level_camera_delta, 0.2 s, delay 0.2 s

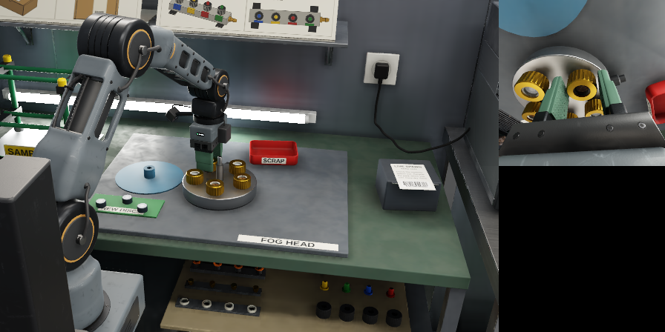R -77 632 1225, 0 100 -1, 32 0 95, 43. Base. Camera 698, 1 47 88, 100 -3 0

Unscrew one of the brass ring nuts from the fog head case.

R500500500501608499500
